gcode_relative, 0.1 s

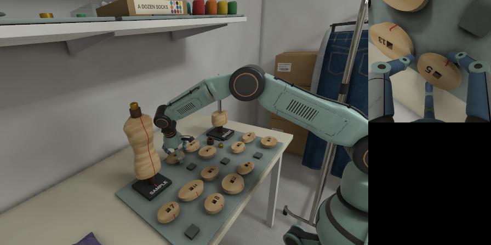R 599 199 42, 17 -30 -94, -1 95 -31, 74, tips 0 -41 147, 42 22 147, -41 22 147. Base. Camera -63 650 569, 72 -55 -41, -64 -76 -10

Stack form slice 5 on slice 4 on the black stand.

G91 G1 X0.0 Y0.0 Z0.0 A0.0 B0.0 C0.0 S60.8
M100 (thumb) 0.0 4.2 -1.0
M100 (index) -4.4 -2.7 -0.8
M100 (middle) 4.4 -2.7 -0.8
